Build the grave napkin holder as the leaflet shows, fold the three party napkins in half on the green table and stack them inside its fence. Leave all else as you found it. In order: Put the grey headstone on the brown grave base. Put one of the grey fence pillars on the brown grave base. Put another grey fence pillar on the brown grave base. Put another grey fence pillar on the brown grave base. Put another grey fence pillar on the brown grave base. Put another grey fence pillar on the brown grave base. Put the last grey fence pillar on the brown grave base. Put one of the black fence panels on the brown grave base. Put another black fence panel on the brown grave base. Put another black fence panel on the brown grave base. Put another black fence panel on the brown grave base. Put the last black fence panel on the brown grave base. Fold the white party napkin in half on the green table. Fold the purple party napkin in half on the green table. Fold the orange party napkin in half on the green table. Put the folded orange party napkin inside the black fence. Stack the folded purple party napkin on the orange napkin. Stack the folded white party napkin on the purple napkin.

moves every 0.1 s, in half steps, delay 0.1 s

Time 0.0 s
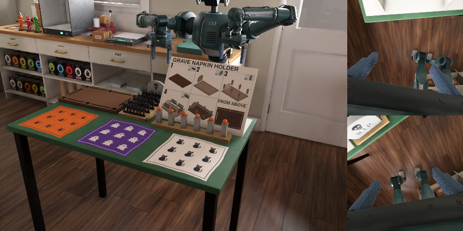C525 R489614676500600500426500567110e458569744 L577600626500600501426500567110e647546653

hold
R500496500 L500496500
R500484500e500484500 L500484500e500484500
R500470500e500468500 L500470500e500468500
R500458500e500458500 L500458500e500458500
R500448500e500454500 L500448500e500454502
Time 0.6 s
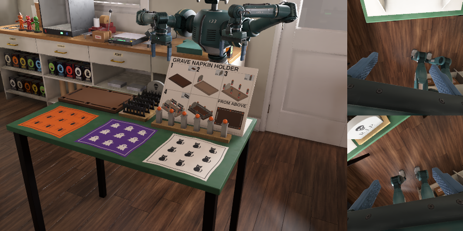C525 R489608676500600500426500567110e458563744 L577593626500600501426500567110e647540653

R500448500e500454500 L500448500e500454502
R500454500e500456500 L500454500e500456500
R500458500e500458500 L500458500e500458500
R500462500e500460500 L500462500e500460500
R500460500e500460500 L500460500e500460500
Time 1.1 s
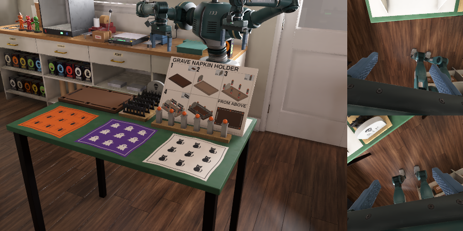C525 R489595676500600500426500567110e458551744 L577581626500600501426500567110e647528654

R500460500e500458500 L500460500e500458500
R500460500e500460500 L500460500e500460500
R500462500e500462500 L500462500e500462500
R500468500e500466500 L500468500e500464498
R500480500e498472500 L500480500e502472498
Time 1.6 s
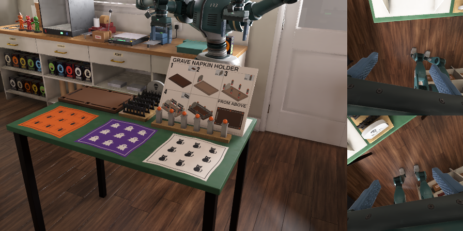C525 R489584676500600500426500567110e458540744 L577570626500600501426500567110e647518653

hold
hold
hold
L500498500
hold
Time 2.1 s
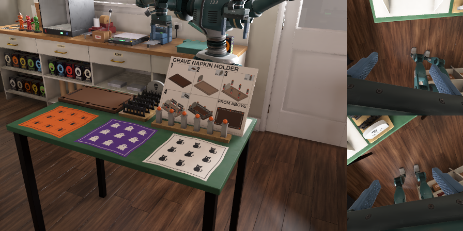C525 R489584676500600500426500567110e458539744 L577570626500600501426500567110e647516653

R500500502500498500460
R503504509500494500460
R505510519500486500460
R509516532500476500460
R512520540500468500460
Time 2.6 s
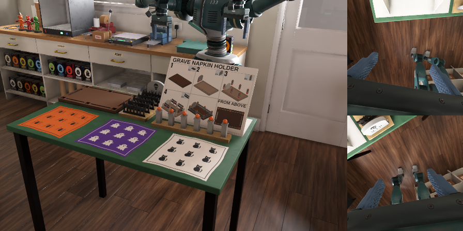C525 R490586680500600499419500559082e456540747 L577570626500600501426500567110e647516653

R513522545500464500460
R513524545500464500468
R511524544500464498500
R511524544502464498500
R513522547502464500500
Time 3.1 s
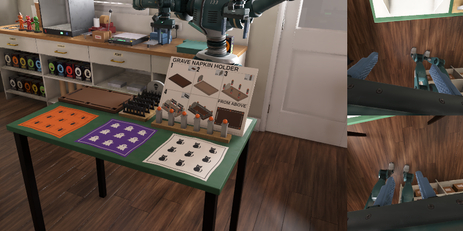C525 R493592692500600499404500529041e451544754 L577570626500600501426500567110e647516653

R513522547500466500500
R513524545500466500500
R511524544500464500500e490510527
R511524544502464500500e490508527
R513524545502466500500e490510527
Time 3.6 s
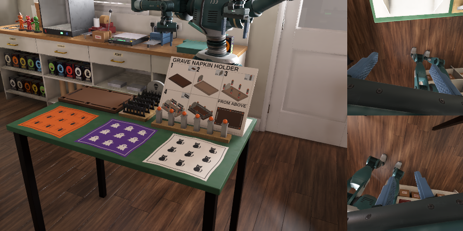C525 R496599704500600500400500496041e448548762 L577569626500600501426500567110e647516653

R513524545500466500500e492510527
R511522544500464498500
R511522544500464498500
R513522545500464500500
R513524545500464500500
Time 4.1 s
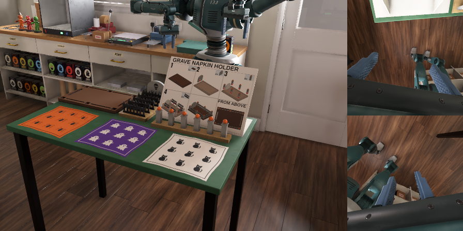C525 R499605716500600499407500463041e446551770 L577569626500600501426500567110e647516653

R513524545502466500500
R511524546502466500500
R511522546500464500500
R511522544500464500500
R512520540500468500500
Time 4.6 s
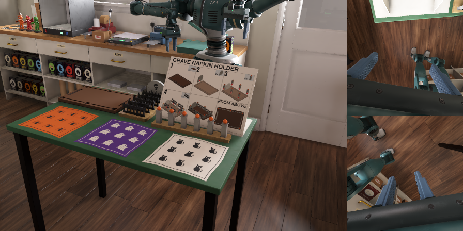C525 R502611729500600500424499435041e444555777 L577569626500600501426500567110e647516653

R510514528500478500500
R506508515500488500500
R501504506
R500502502
hold
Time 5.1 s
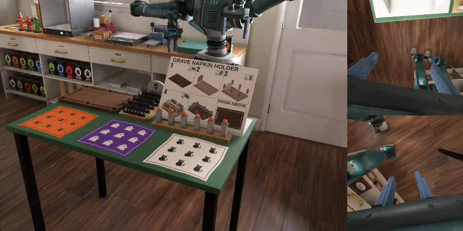C525 R503614733500600500432499427041e444556779 L577570626500600501426500567110e647516653

hold
B502500501
B508501504
B519503510
B531506517
B541508522
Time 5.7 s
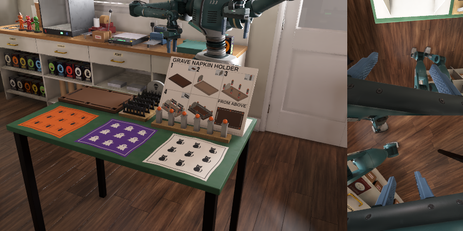C525 R501614727499600499434499425041e440556769 L577569622500600500425500566110e646516649

B549509526
B556510530
B561511533
B564512535
B566513536
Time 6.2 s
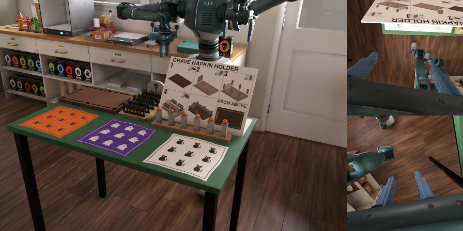C525 R490614694500600499442499419041e423556727 L576569598500600501418500557110e642516632

B565513535
B562512533
B557510531
B550509528
B541508523
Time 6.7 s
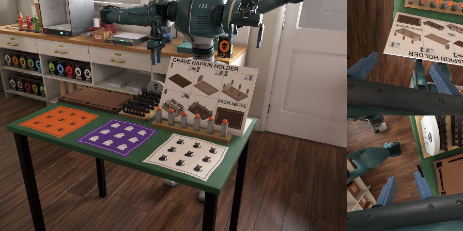C525 R481614654500600500453500412041e412556681 L579570570500600501411500546110e640516613

B532506517
B522504511
B510501505
hold
hold
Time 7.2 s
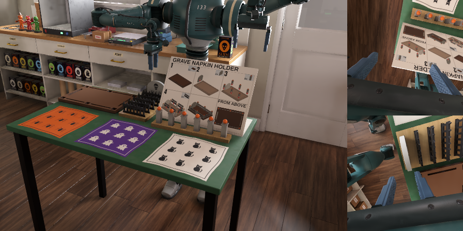C525 R479614639500600500457500410041e409556666 L582570559500600501409500542110e640516606

hold
hold
hold
hold
R502506498
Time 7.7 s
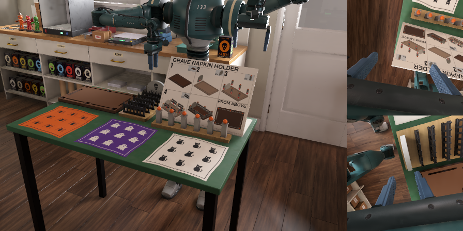C525 R479614640500600499457499410041e409556667 L582570560500600501409500542110e640516607

R505514493
R512526486
R515538480500498500500
R518544478
R515544480
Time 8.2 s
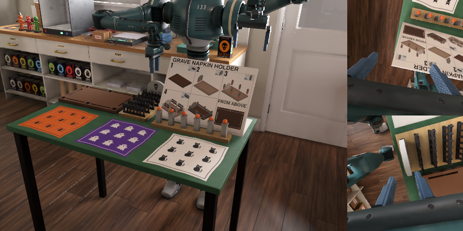C525 R482620636500600500458500409041e412561661 L582570560500600501409500542110e640516607

R510546487
R505550493
R503550496
R502550500
R500550502
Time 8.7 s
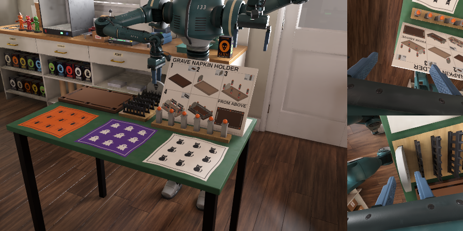C525 R484633634500600500457500409041e415569660 L582569560500600501409500542110e640516607

R500548502
R500538500
R500524500
hold
R500502500
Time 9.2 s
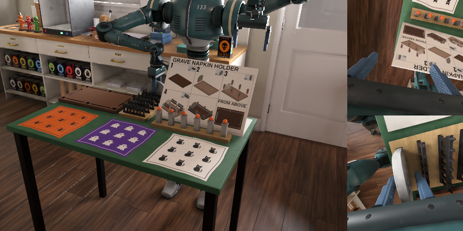C525 R484643634500600500457500409041e416573661 L582570560500600501409500542110e640516607

hold
hold
R500500500500500500460
hold
hold
hold
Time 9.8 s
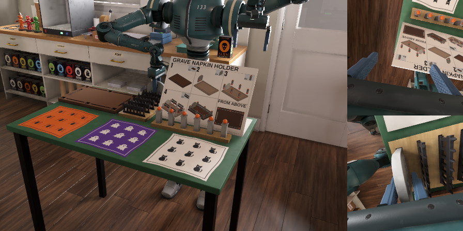C525 R484643634500600500457500409019e416573661 L582570560500600501409500542110e640516607

hold
hold
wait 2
R500492500
R500482500
R500466498e497478493
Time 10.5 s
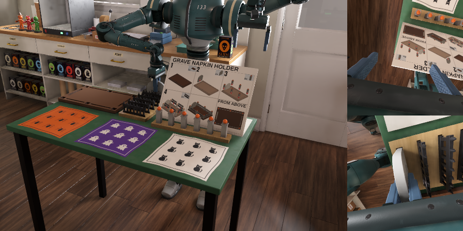C525 R484642634500600500458500409014e415572661 L582570560500600501409500542110e640516607

R498450500e493468495
R489432502502500500500e487460504
R477426506e479452519
R451444515500508500500
R430472521500516500500
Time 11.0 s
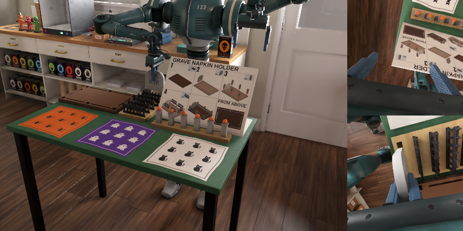C525 R479626635500600500456500410014e410562665 L582570560500600501409500542110e640516607

R417490525500518500500
R417498523500516500500
R424500518500518500500
R427498515502524502500
R427498511502530502500
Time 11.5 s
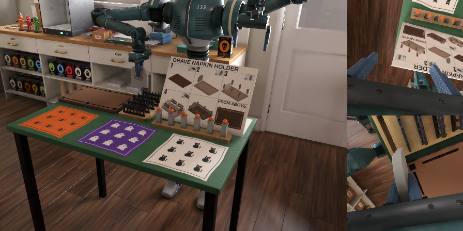C525 R457625641500600500440500420014e403558691 L582569560500600501409500542110e640516607

R426500507500534500500
R422500506500534500500
R418500507500534502500
R416498507500536502500
R418498507500536502500
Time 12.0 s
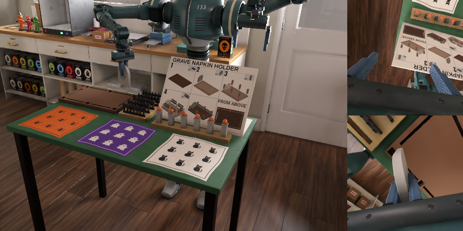C525 R436625642500600500418500443014e404555709 L582569560500600501409500542110e640516607

R418500509500536500500
R416500509500536500500
R416498507500536502500
R416498507500536502500
R418500507500536500500
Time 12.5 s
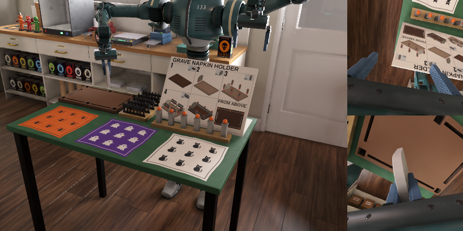C525 R413625644500600500403500474014e406553717 L582570560500600501409500542110e640516607

R418500507500536502500
R418498507502536502500
R418498507502534502500
R416498507500536500500
R416498507500536502500
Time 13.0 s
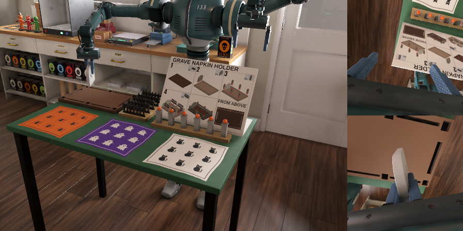C525 R391625646500600501400500508014e406553718 L582570560500600501409500542110e640516607

R416498507500536502500
R420500508500534502500e493496481
R430506507500532502500
R443512505500528502500
R465530505500516500500
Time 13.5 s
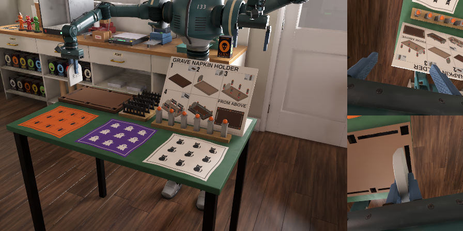C525 R371627648500600501407500538014e404554712 L582570560500600501409500542110e640516607

R484540501
R496536501
R500522500
hold
hold
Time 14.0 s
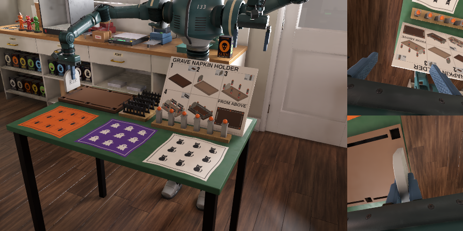C525 R369634648500600500408500540014e404555710 L582570560500600501409500542110e640516607

R500498500
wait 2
R502502500
R504504501
R506508503
R505512505500502500500
R505514505
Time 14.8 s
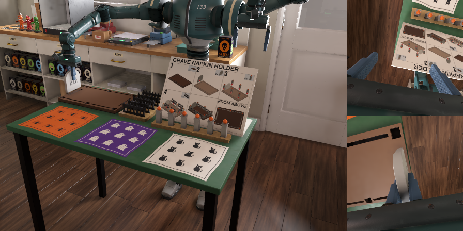C525 R369636648500600500408500540014e404556710 L582570560500600501409500542110e640516607

R505514505
R506510503
R504504503
hold
R500500500
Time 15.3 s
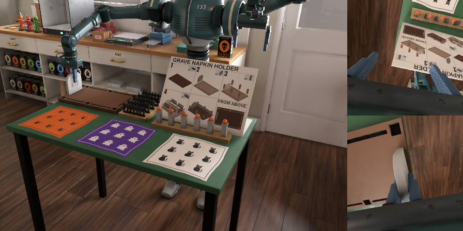C525 R371639649500600500408500540014e404556711 L582570560500600501409500542110e640516607

hold
hold
R500500500500502500500
R502502500
R502504500
R500508502
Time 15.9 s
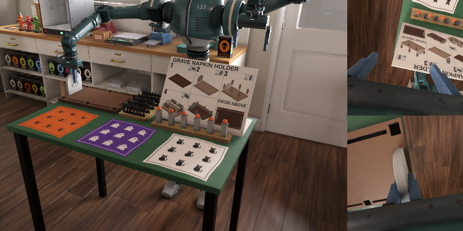C525 R371639649500600500409500541014e404556710 L582569560500600501409500542110e640516607

R500510500
R500510500
R500508500
R500508500
R500510500
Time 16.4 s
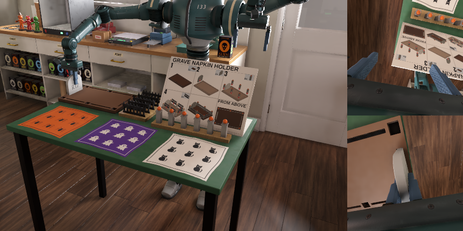C525 R371642649500600500409500541014e404557709 L582570560500600501409500542110e640516607

R500510500
R500512502
R500512502502500500500
hold
hold
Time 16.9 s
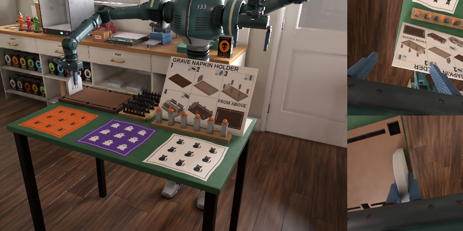C525 R371642649500600499409500541014e404557709 L582570560500600501409500542110e640516607

R500516502
R500518502
R500520502
R500522502
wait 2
R500526502
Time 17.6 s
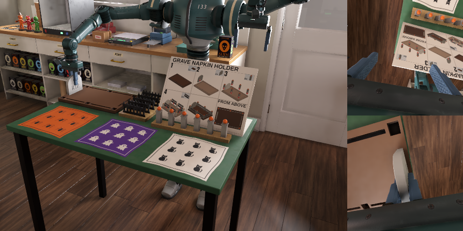C525 R371642649499600499409500541014e404557710 L582570560500600501409499542110e640516607

R500528502
R500530502
R500532502
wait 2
R500534502
R500538502
R500540502
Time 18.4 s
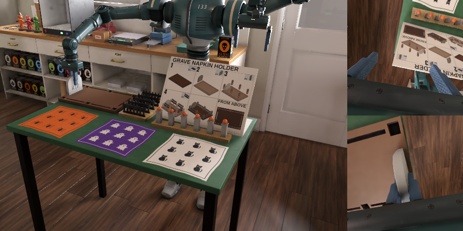C525 R371642649499600499409500541014e404558709 L582570560500600501409499542110e640516607

R500542502
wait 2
R500536502
R500530502
R500524502
R500516502
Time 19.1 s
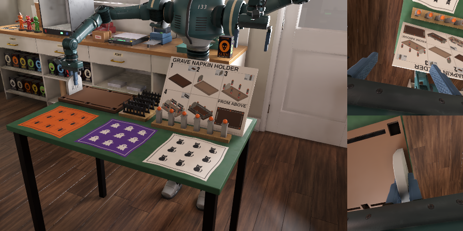C525 R371642649499600499409500541014e404558710 L582570560500600501409499542110e640516607

R500510502
R500504500
R500496500
R500492500
R500492500
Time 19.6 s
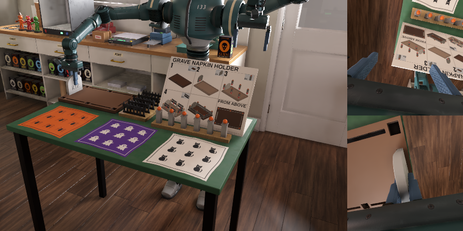C525 R371642649500600500409500541014e404557710 L581569560500600501409500542110e640516607

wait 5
R500500502
hold
hold
hold
R500496502
R500492502
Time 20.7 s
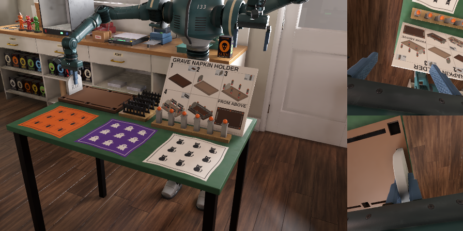C525 R371641649500600500409500541014e404557710 L582569560500600501409500542110e640516607

R500488500
R500488500
R500490502
R500490502
hold
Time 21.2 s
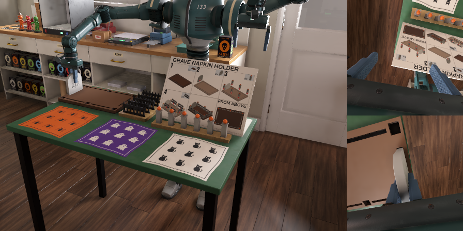C525 R371639649500600500409500541014e404556711 L582569560500600501409500542110e640516607

hold
hold
hold
R500500498
R501502496498500500500
R501506496
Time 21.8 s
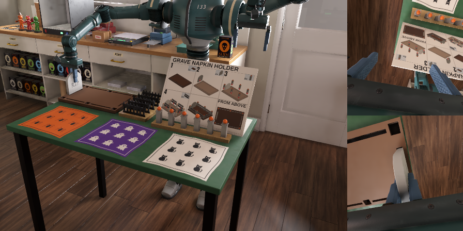C525 R371638649500600500409500541014e404556711 L582569560500600501409500542110e640516607

R500508498
R500510500
R500514498
R500510498
hold
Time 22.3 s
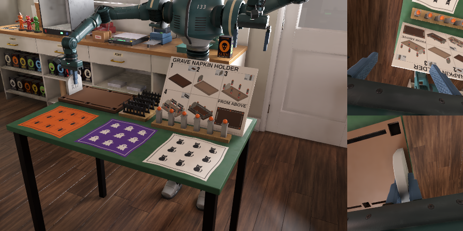C525 R371641649500600500409500541014e404557710 L581569560500600501409500542110e640516607

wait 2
R500500500498500500500
hold
R500502500
R500504498
hold
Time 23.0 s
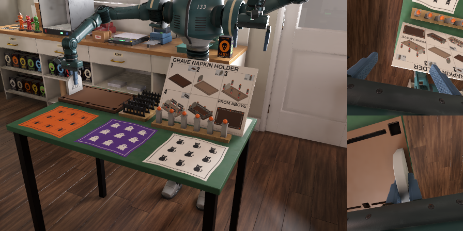C525 R371642649500600499409500541014e404558710 L582569560500600501409500542110e640516607

hold
hold
R500502500
R500504500e498494498
hold
hold
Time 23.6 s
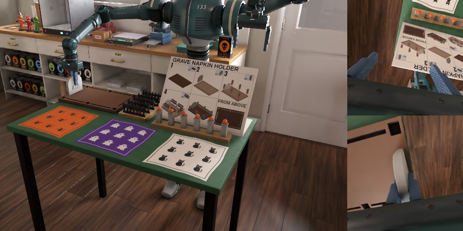C525 R371642649500600499409500541014e404557710 L582570560500600501409500542110e640516607

hold
R500504498
R500506498
R500510498
R498518498
R498524498
R498530498
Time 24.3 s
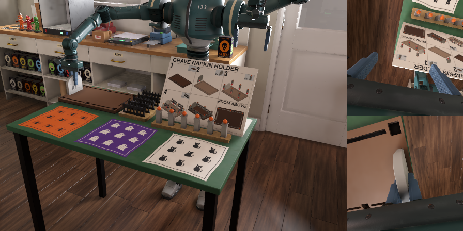C525 R371642649500600499409500541014e404557709 L582569560500600501409500542110e640516607

R500532500
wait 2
R498526498
R498522498
R498516498
R498510498
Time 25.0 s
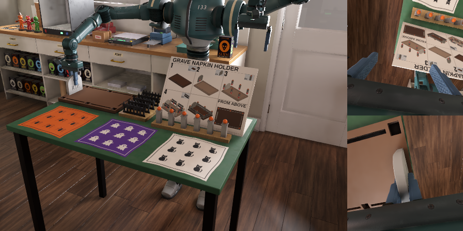C525 R371642649500600499409500541014e404557710 L582570560500600501409500542110e640516607

R498504498
R500500498
hold
R500500498
hold
hold
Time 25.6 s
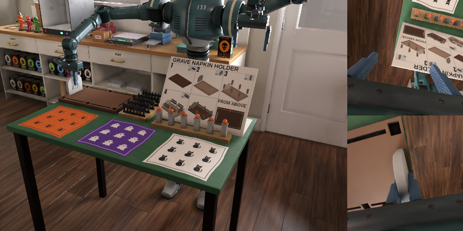C525 R371642649500600499409500541014e404557710 L581569560500600501409500542110e640516607

R500498498
hold
hold
R500496498
hold
R500496500
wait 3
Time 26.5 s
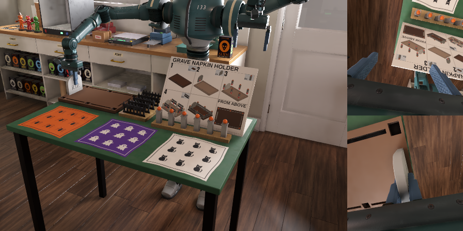C525 R371642649500600499409500541014e404557710 L582569560500600501409500542110e640516607

R500500498
R500504498
R500506498
R500506500
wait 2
R500502498500500500530
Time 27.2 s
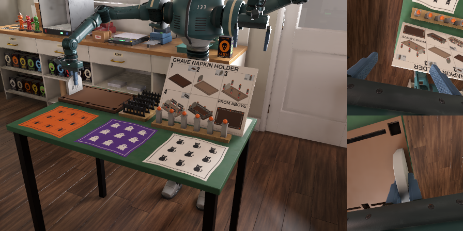C525 R371642649500600499409500541014e404557710 L582569560500600501409500542110e640516607

hold
hold
R500500502
hold
hold
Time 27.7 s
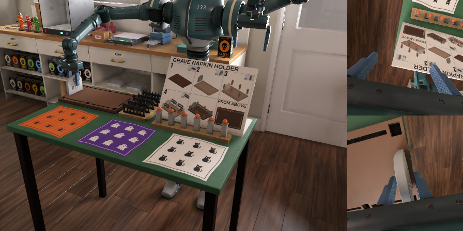C525 R371642649500600499409500541044e404557710 L582570560500600501409500542110e640516607

hold
hold
R500492500
R500482500
R500468500
R500454500502500500500
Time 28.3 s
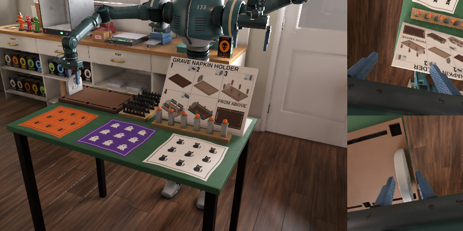C525 R371638649500600499409500541044e404556711 L582569560500600501409500542110e640516607

R500434498
R507422493
R528436478
R551458461
R564482451
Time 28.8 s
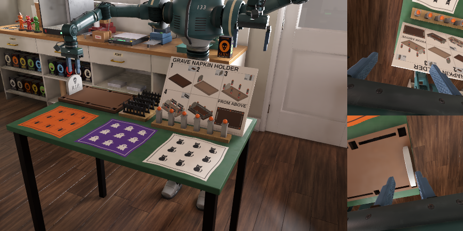C525 R377622644499600499409500541044e405553713 L582569560500600501409500542110e640516607

R569496448
R571502446e492498462
R572502444500498498500
R570500444
R571502446
